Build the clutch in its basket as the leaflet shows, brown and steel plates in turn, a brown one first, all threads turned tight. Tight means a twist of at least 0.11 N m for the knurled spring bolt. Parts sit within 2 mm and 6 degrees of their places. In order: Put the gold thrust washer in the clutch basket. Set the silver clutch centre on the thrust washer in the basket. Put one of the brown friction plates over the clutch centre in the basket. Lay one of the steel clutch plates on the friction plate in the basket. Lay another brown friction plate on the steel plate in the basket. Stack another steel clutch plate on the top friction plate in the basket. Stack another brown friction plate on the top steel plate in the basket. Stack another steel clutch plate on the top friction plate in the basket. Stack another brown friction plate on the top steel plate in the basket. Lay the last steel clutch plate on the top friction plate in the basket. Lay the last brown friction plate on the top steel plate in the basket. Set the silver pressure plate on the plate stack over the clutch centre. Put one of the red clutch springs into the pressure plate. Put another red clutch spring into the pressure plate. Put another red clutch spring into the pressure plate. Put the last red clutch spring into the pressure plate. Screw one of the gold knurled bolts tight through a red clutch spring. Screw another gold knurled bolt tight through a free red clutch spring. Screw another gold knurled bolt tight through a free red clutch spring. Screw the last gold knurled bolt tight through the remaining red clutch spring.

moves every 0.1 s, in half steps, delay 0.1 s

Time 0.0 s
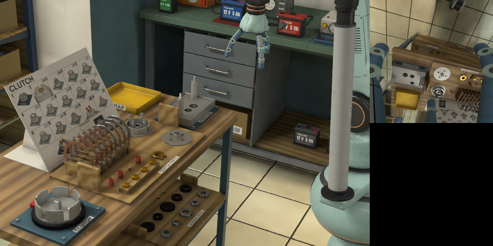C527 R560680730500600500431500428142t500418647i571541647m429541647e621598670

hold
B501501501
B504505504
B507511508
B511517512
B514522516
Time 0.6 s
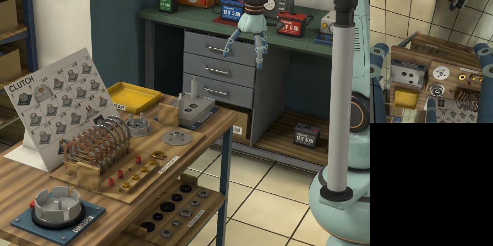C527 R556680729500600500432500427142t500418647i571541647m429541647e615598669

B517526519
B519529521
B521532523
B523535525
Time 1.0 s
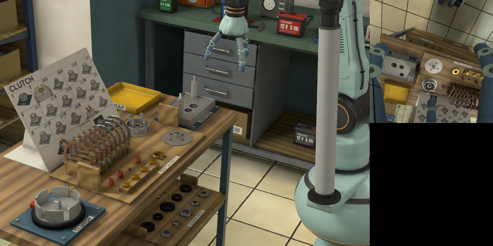C527 R538680721500600500437500423142t500418647i571541647m429541647e600598664

B524537527
B524537527
B523537526
B523535526
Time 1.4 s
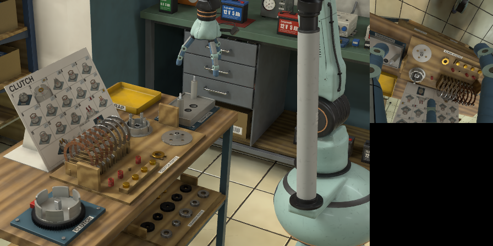C527 R515680708500600500443500418142t500418647i571541647m429541647e581598657

B522533524
B520531523
B517528520
B515523517
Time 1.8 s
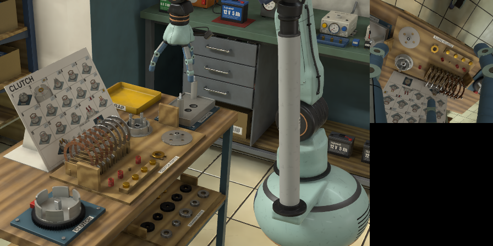C527 R495680695500600500449500414142t500418647i571541647m429541647e566598650

B512518513
B509513510
B505507506
hold
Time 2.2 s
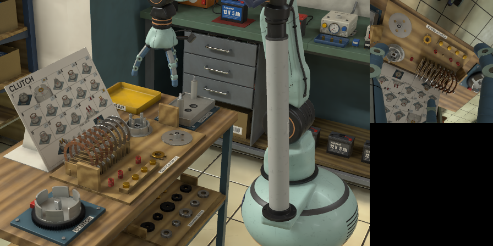C527 R485680688500600500452500412142t500418647i571541647m429541647e559598646

hold
hold
hold
hold
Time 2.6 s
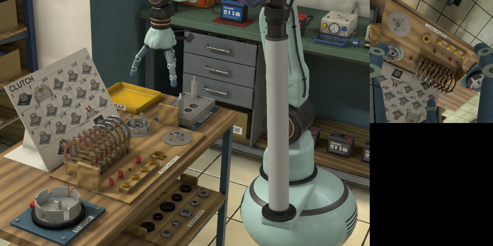C527 R486680688500600500452500412142t500418647i571541647m429541647e559598646

hold
hold
hold
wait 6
R500512502500494500500t500508500i493496500m507496500
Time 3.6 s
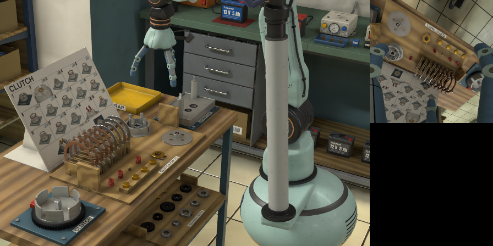C527 R485680688500600500452500412142t500418647i571541647m429541647e559598646

R500530504500488500500t500512500i490494500m510494500
R497556508500484500500t500511500i490495500m510495500
R497580510500480500500t500508499i491495499m509495499
R497596512500482500500t500506500i491495500m509495500
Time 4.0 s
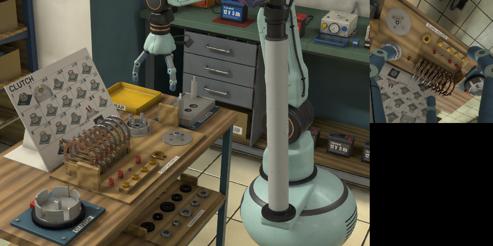C527 R485689689500600500461500408123t500430647i560535647m440535647e556599648

R499600510500484500500t500505500i491494500m509494500
R499600510502484500500t500506500i490494500m510494500
R497598510502486502500t500507500i490494500m510494500
R497600510500486502500t500508500i490494500m510494500
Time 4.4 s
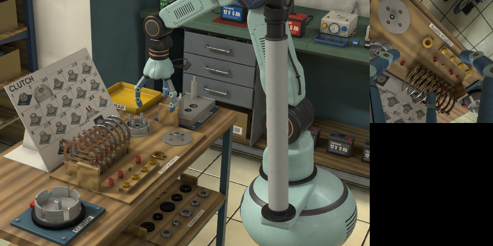C527 R485711692501600500473500404099t500438647i548528647m452528647e547602654

R499600510500484500500t500508500i490494498m510494498
R499602510502484500500t500508500i490494494m510494494
R499600508502482502500t500508500i490494490m510494490
R500596506500478502500t500508500i492496491m508496491
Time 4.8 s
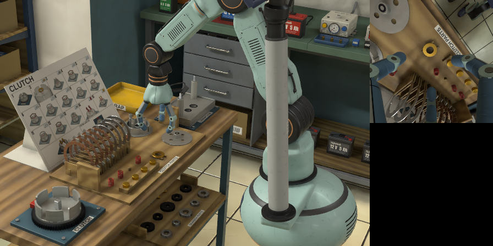C527 R485733694501600500485500401072t500448647i535520643m465520643e535609662

R498586504500476502500t500512494i496498494m504498494
R500562502502478500500t500512490i497499495m503499495
R500538500502484500500t500511488
R500516500t500508496i496498498m504498498
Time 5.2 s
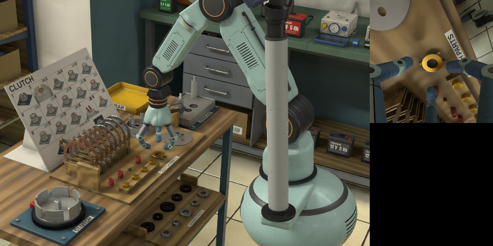C527 R485749694501600500501500400052t500463639i528517634m472517634e527616667

R500506500500498500500t500508500i489493494m511493494
Rt500498502i501500500m499500500
R500500500t500499496
Rt500498497
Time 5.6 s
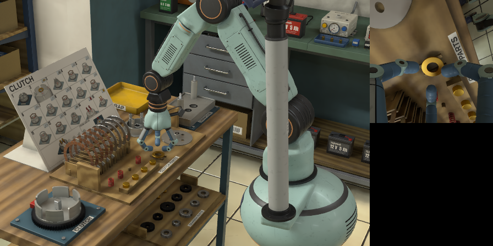C527 R485751694500600500503500400042t500468637i524514631m476514631e527617667

hold
R500502500t500500499
R502510498500500502500
R504520496
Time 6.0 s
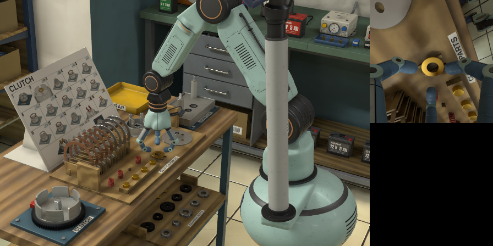C527 R485751694500600500503500400048t500468634i528516633m472516633e526617668

R504524498
R500522500
R500514500
hold
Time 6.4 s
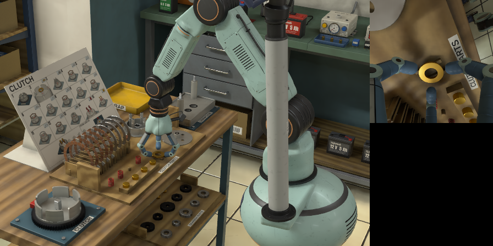C527 R485756694500600500503500400048t500468633i528516633m472516633e524619669

hold
R500500500t500505500i495498500m505498500
hold
Ri495497500m505497500
Rt500507500i496497500m504497500
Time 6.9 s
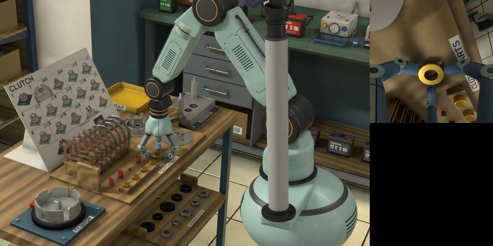C527 R485756694500600500503500400040t500472633i524514633m476514633e524619669

Ri496497500m504497500
Rt500500499i500499500m505497500
Rt500501498i498498498m502499498
R500502500500498500500t500503497i495497497m505497497
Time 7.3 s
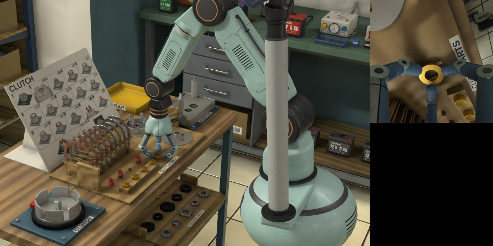C527 R485756694500600500503500400035t500475633i523513633m479512634e524619669

Rm503498497
Rt500503499i496498499
hold
hold
R498488498t500503498i496497498m504497498
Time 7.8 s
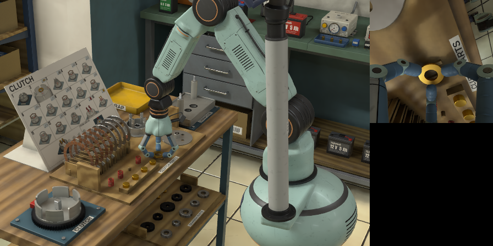C527 R485756694500600500504500400034t500475633i522513632m479512632e524619669

R496474496500502500500i495497498
R485462479500506500500
R471456460500510500500
R454452443500512500500
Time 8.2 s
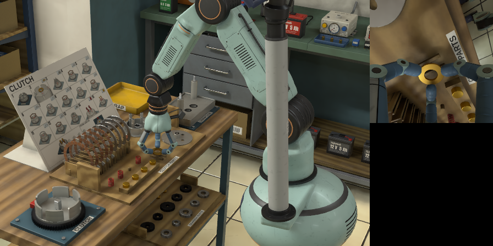C527 R483750691499600500501500400034t500474633i522513633m478512632e527615664

R445454430500512500500
R439458422500512500500
R437464420498510500500
R437470418498508500500
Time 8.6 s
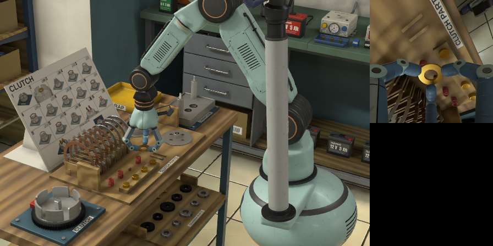C527 R471740676500600501492501400034t500474633i522513633m478512632e526613655

R435474417498508500500
R433476417500508500500
R435480417500508500500
R436482415498510502500
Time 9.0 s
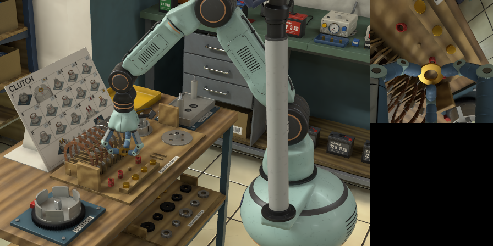C527 R457735658500600501486501401034t500474633i522513633m478512632e521615647

R434482415498510502500
R435484417498508500500
R435486417498508500500
R434488415500510502500
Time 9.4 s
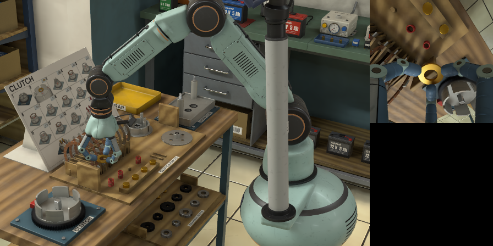C527 R443731639500600500479501402034t500474633i522513633m478512632e514620640

R434492415500512502500
R434496415498512502500
R437502418498514502500
R443510424498518500500
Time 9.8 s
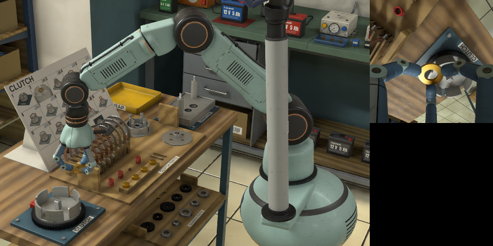C527 R428730621500600500471500404034t500474633i522513633m478512632e505630631

R450520434500520500500
R465530458500520502500t500503499i496496498
R482536477500518502500
R493532491498512502500
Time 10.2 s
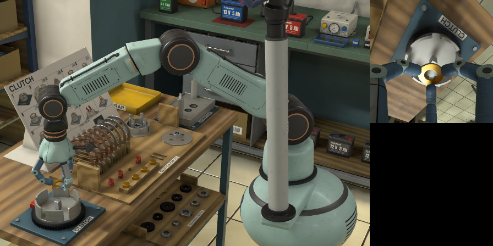C527 R419735609501600501457501410034t500474633i522512633m478512632e498640625

R498526498
R500516502
hold
R500500500
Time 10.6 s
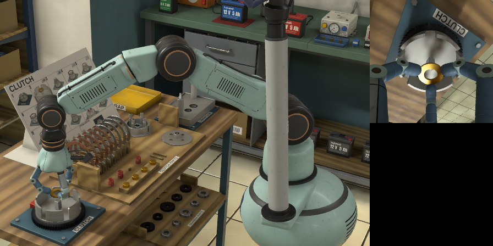C527 R418740608500600500453500412034t500474633i522512633m479512632e497642625

hold
hold
hold
R500512500
R500522502
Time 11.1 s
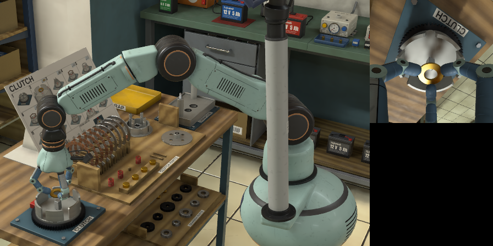C527 R418740608500600500454500411034t500474633i522512633m479512632e497642625

R498526502498502500500
R498524502
R500522500
R500518500
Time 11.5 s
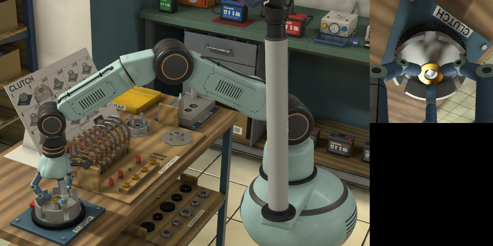C527 R418746608500600499453499412034t500474633i522512633m479512632e495645625

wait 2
R500500500
hold
Rt500503499i497498498m502497499
Rt500501499i499499499m501499499
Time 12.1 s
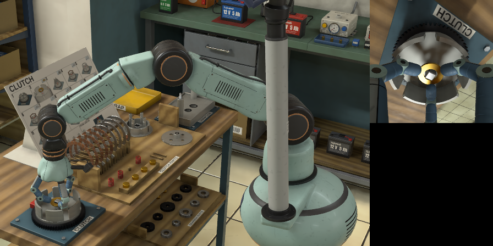C527 R418747608500600499453499412034t500474633i522512633m479512632e495646625

Rt500499500i501501500m499501500
Rt500497500i503502500m497502500
Rt500496500i503502500
Rt500498500m497502500
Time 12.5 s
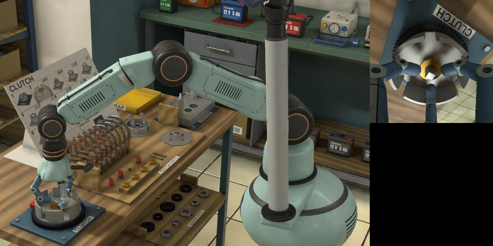C527 R418747608500600499453499412038t500472633i523513633m477513632e495646625

Ri501501500
hold
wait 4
R500490500
R500476500
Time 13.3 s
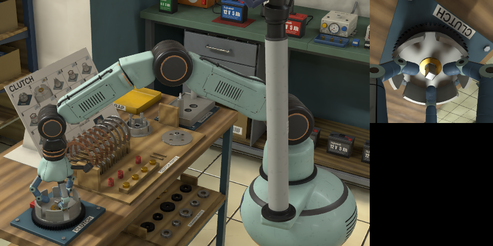C527 R418747608500600499453499412042t500471633i525514633m475514632e495645625

R500456500
R500446500
R502456500
R502468500500500498500
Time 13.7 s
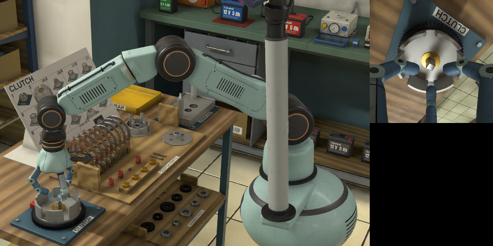C527 R418737608500600499453499412042t500471633i525514633m475514632e498641626

R500486500
R498494500
hold
R500500500
